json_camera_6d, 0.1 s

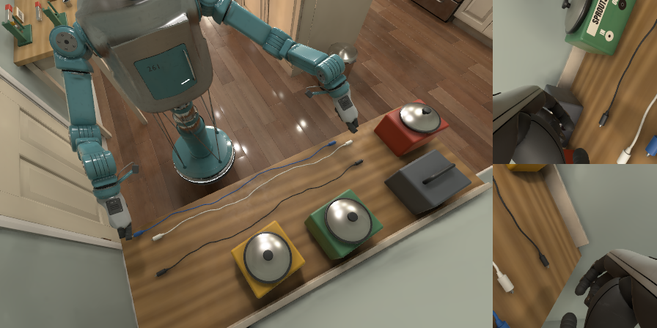R -375 200 697, -24 64 73, 49 73 -48, 16, tips 17 25 106, 17 69 108, 6 44 74. L 370 -143 823, 44 33 84, -34 -80 49, 16, tips 17 -26 106, 17 -69 107, 6 -43 74. Base. Camera 826, -5 -45 -89
{"right": {"position": [-0.375, 0.200, 0.697], "rotation": [0.836, -0.240, 0.494, 0.492, 0.728, -0.478], "gripper": 0.016, "thumb": [0.017, 0.025, 0.106], "index": [0.017, 0.069, 0.108], "middle": [0.006, 0.044, 0.074]}, "left": {"position": [0.370, -0.143, 0.823], "rotation": [-0.832, 0.501, 0.239, -0.341, -0.801, 0.492], "gripper": 0.016, "thumb": [0.017, -0.026, 0.106], "index": [0.017, -0.069, 0.107], "middle": [0.006, -0.043, 0.074]}, "base": [0.000, 0.000, 0.000]}

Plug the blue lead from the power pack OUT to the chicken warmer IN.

{"right": {"position": [-0.372, 0.214, 0.724], "rotation": [0.845, -0.209, 0.492, 0.443, 0.787, -0.429], "gripper": 0.016, "thumb": [0.017, 0.025, 0.106], "index": [0.017, 0.068, 0.108], "middle": [0.006, 0.044, 0.074]}, "left": {"position": [0.371, -0.126, 0.850], "rotation": [-0.812, 0.545, 0.208, -0.426, -0.798, 0.427], "gripper": 0.016, "thumb": [0.017, -0.025, 0.106], "index": [0.017, -0.069, 0.107], "middle": [0.006, -0.043, 0.074]}, "base": [0.000, 0.000, 0.000]}
